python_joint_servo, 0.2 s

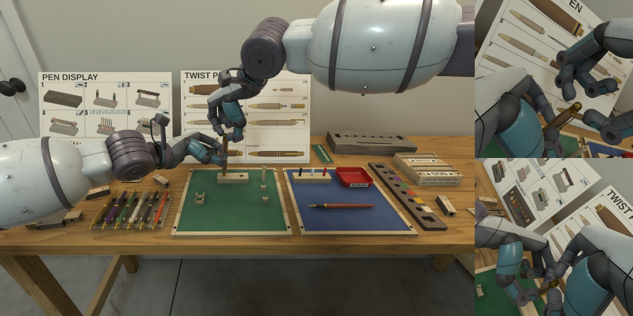R joints 146 32 -103 98 86 -53 33, 808 30 140, 1 -2 -100, 79 61 -1, 9, tips 24 38 133, 26 79 136, 9 54 93. L joints 112 54 -83 111 52 -25 111, 809 31 83, 8 -90 -42, -99 -13 9, 0, tips 25 -43 133, 27 -71 136, 9 -55 79. Torso joints 275. Base. Head 0 32. Camera 269 0 419, 84 0 -53, 0 -100 0
right.servo_j([2.551, 0.555, -1.805, 1.715, 1.503, -0.931, 0.578])
right.gripper.move(0.009)
right.move_thumb(0.024, 0.038, 0.133)
right.move_index(0.026, 0.079, 0.136)
right.move_middle(0.009, 0.054, 0.093)
left.servo_j([1.960, 0.936, -1.450, 1.941, 0.901, -0.442, 1.931])
left.gripper.move(0.000)
left.move_thumb(0.025, -0.043, 0.133)
left.move_index(0.027, -0.071, 0.136)
left.move_middle(0.009, -0.055, 0.079)
torso.move(0.275)
base.move(0.000, 0.000, 0.000)
head.move(0.003, 0.564)

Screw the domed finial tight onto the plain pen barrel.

right.servo_j([2.451, 0.568, -1.690, 1.622, 1.734, -0.933, 0.066])
right.move_thumb(0.024, 0.037, 0.133)
right.move_index(0.026, 0.079, 0.135)
left.servo_j([1.963, 0.937, -1.455, 1.940, 0.910, -0.442, 1.927])
left.move_thumb(0.029, -0.063, 0.124)
left.move_index(0.032, -0.049, 0.119)
left.move_middle(0.009, -0.056, 0.079)
head.move(0.003, 0.565)
